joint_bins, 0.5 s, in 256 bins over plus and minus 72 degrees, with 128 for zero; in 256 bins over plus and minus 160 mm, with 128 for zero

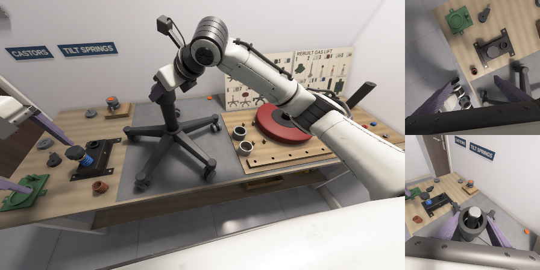R joints 72 21 -57 103 53 -78 30, 573 32 301, 56 47 -68, 64 -77 0, 72. L joints 87 71 -71 112 95 -105 113, 400 350 238, 0 0 -100, 95 -31 0, 128. Torso joints 345. Base. Head -12 50. Camera 145 -16 560, 63 -13 -77, -21 -98 0

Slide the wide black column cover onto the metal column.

113 131 122 130 115 141 128 124 128 128 128 128 128 128 128 254 128 128 128 128 128 128
